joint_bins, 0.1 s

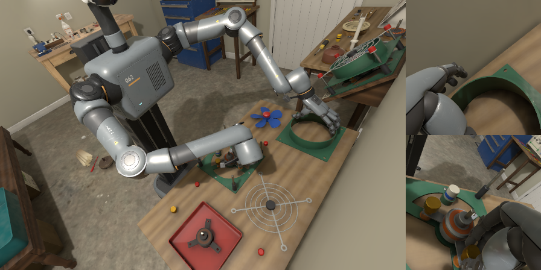R joints 59 27 -60 75 99 -81 -82, 525 7 49, 1 -1 -100, -67 74 -1, 16, tips 17 32 123, 25 65 124, 6 64 124, -14 43 56. L joints 84 59 -118 77 76 -16 48, 719 314 74, 0 0 -100, -99 14 0, 96, tips 17 37 106, 32 -130 107, 6 -131 107, -20 -131 104. Torso joints 657. Base. Camera 773 -376 731, -51 47 -72, 80 57 -20

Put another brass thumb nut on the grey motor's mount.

122 135 129 141 123 140 148 2 128 128 128 128 128 128 128 128 128 128 128 128 128 128 128 129 127 128 129 255 128 128 128 128 128 128 128 128 128 128 128 128 128 128 128 128
